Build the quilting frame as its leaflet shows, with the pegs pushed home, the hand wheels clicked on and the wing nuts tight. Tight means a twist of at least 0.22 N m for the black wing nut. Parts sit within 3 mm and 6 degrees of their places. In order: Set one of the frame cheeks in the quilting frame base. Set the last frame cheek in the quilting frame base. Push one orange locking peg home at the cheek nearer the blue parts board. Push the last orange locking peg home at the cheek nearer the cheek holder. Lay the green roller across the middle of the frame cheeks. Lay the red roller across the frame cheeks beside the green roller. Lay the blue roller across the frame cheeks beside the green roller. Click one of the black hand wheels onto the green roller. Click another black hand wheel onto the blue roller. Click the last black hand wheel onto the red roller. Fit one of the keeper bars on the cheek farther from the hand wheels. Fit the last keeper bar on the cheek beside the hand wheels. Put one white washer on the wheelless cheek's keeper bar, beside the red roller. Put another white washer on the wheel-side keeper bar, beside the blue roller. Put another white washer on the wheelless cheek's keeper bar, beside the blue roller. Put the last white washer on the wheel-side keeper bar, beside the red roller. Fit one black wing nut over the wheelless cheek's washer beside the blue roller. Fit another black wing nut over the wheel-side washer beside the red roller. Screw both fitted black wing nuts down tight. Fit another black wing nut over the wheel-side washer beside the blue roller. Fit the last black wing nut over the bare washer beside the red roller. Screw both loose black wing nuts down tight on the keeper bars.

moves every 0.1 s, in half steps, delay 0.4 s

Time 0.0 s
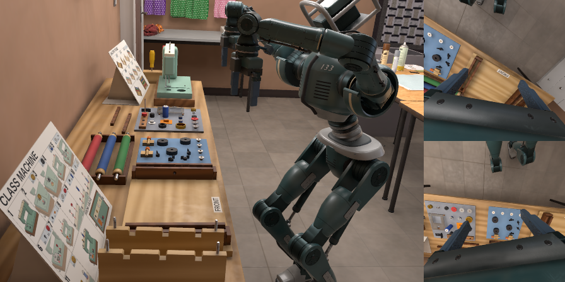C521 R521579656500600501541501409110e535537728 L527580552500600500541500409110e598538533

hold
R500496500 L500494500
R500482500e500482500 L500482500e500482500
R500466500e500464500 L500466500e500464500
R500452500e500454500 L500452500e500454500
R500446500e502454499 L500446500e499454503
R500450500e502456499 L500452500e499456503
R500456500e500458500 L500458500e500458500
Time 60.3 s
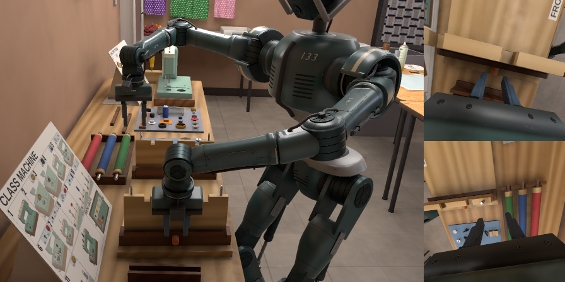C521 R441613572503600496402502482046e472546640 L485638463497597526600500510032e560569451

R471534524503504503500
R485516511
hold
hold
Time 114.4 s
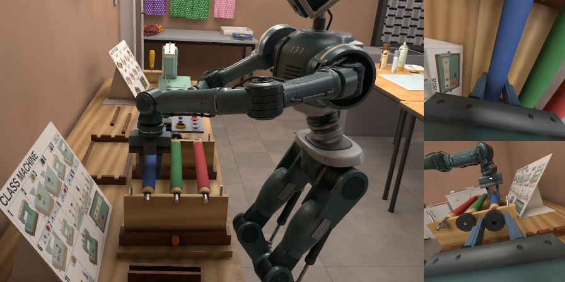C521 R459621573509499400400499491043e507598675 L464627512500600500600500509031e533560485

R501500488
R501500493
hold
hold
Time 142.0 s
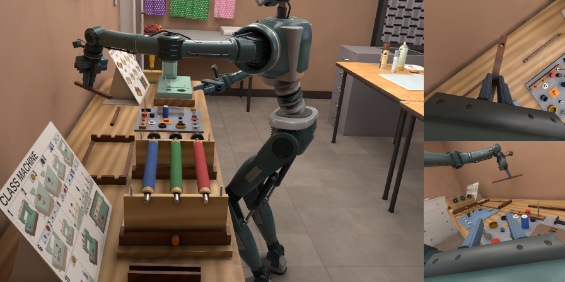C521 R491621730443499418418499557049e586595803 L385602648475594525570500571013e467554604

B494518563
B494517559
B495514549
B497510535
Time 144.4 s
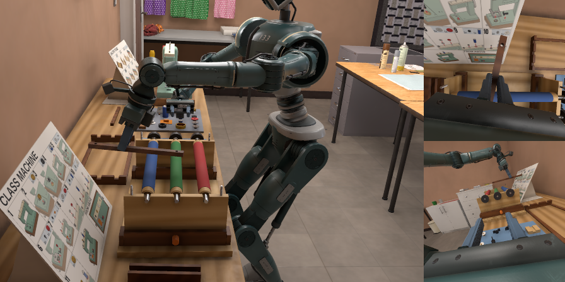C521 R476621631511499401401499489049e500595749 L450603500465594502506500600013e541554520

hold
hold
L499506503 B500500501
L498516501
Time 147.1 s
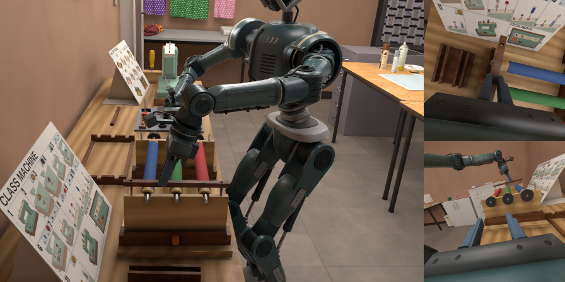C521 R480621609527499404404499473049e485595729 L475611473465594497490500600013e561557510

hold
hold
L500506500
L501512502
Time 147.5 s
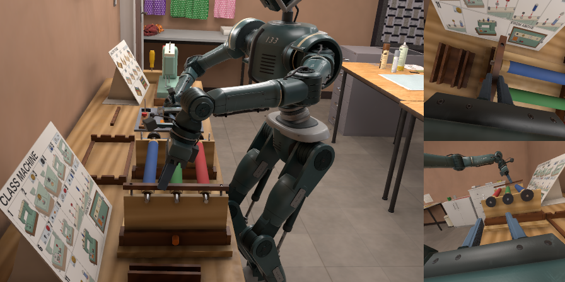C521 R480621609527499404404499473049e485595729 L475613473465594497490500600013e560558510

L501516502
L502518499
L502518499
L500514500
hold
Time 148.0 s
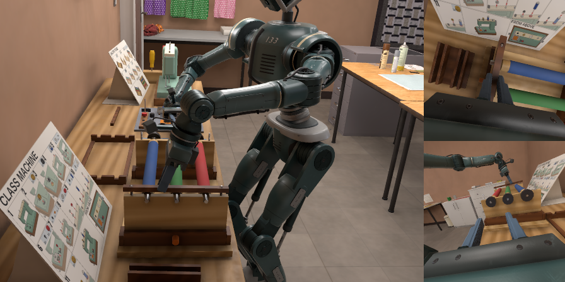C521 R480621609527499404404499473049e485595729 L475614473465594497490500600013e560559510

L500506500
hold
hold
L500506500500500500510
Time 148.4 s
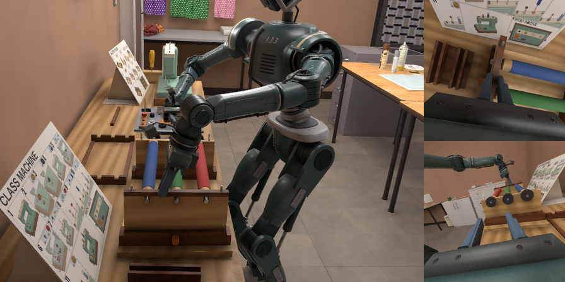C521 R480621609527499404404499473049e485595729 L475617473465594497490500600013e560560510

L500506500500500500508
hold
hold
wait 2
R490502511505500502475 L500492500
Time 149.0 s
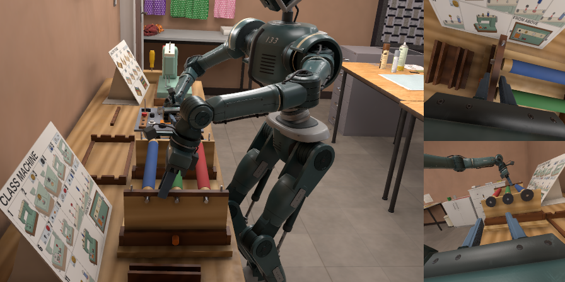C521 R480621609527499404404499473049e485595729 L475618473466594497490500600021e560560511

R477506526512502503500 L500480500
R459510550522502505500 L500464500
R445514567529504506500 L500456500
R436514577534504507500 L499460498
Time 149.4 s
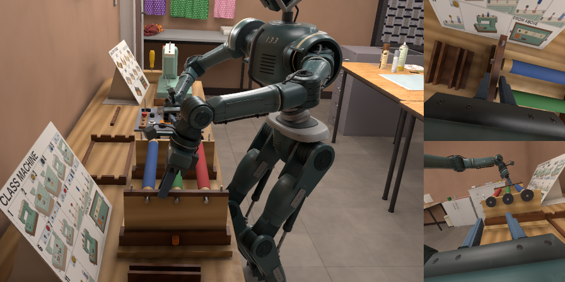C521 R480621609527499404404499473049e485595729 L475618473465594497490500600021e560560510

R435514580536504508500 L500474500
R435514578536504508500 L498488501
R434516581536504508500
R433516584537504509500
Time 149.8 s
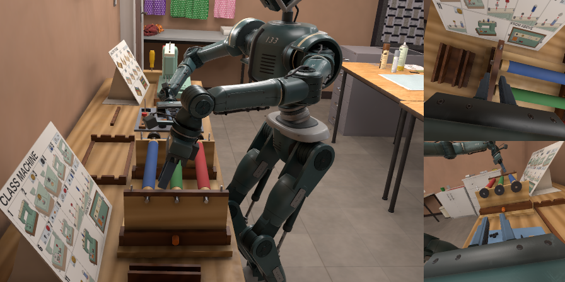C521 R471623620524517404403500475024e484585735 L475610473465594497490500600021e561558510

R433514584537506509500 L500500500
R435514580535506508500
R434514583536504508500e501470506
R433514584536504508500
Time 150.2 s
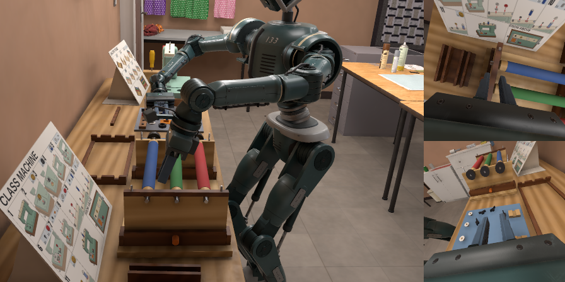C521 R457627638520543412402501478024e485573741 L475608473465594497490500600021e560556510

R434514581535504508500
R434514583535506510500
R433512585537506509500
R433512585537506509500
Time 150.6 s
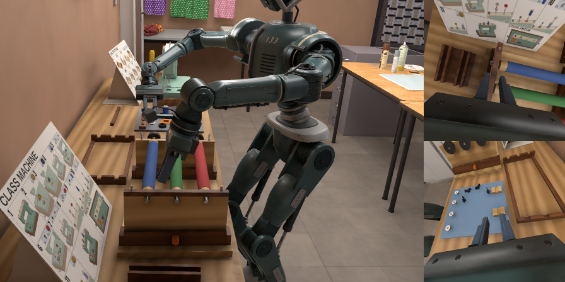C521 R443629656513566426402500482024e486566744 L475608473465594497490500600021e560556510

R433512585537506509500
R433512585537506509500
R433510585535504510500e480490480
R433510585535504510500e478490477
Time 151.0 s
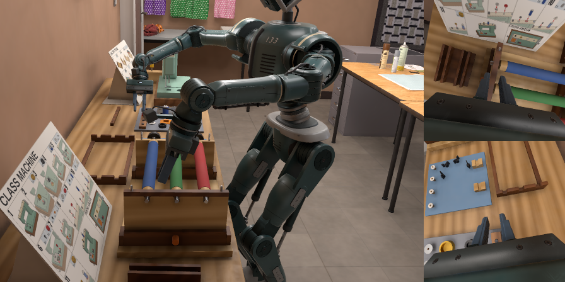C521 R429632674506584446401498486024e485563744 L475608473465594497490500600021e560556510

R433508585535506510500e474494472
R435508585535506510500
R437508579533506509500
R451506562527504507500
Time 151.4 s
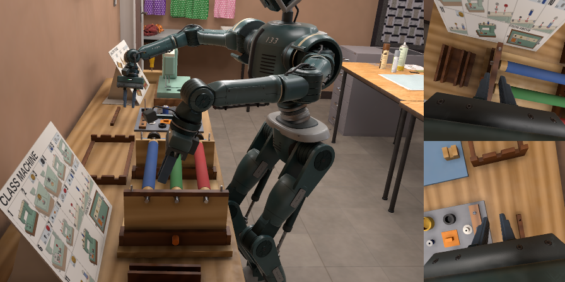C521 R415634692498595469401494489024e482561740 L475608473465594497490500600021e560556510

R470504540518502505500
R485502520
R494502507503500503500
hold
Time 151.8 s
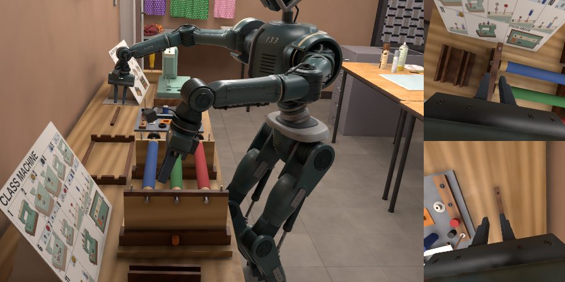C521 R401636710491599493401490492024e476561734 L475608473465594497490500600021e560556510

hold
hold
R497516499
R494532501
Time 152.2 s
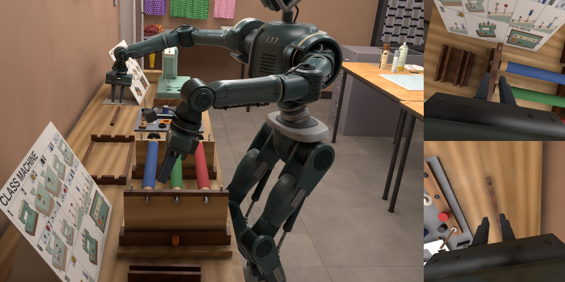C521 R398636713489599500401489492024e475561731 L475608473465594497490500600021e560556510

R490548502502502499500
R487558501
R489558501
R492554502
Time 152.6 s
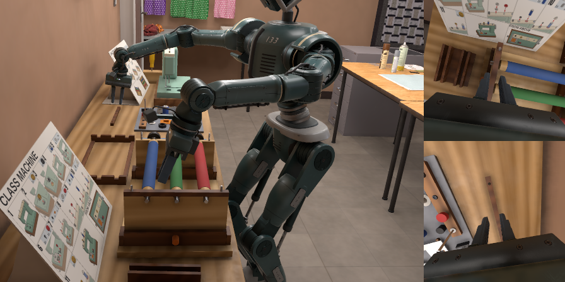C521 R398638713489599500401489492024e474562731 L475608473465594497490500600021e560556510

R496544500
R496534500
R497518499
hold
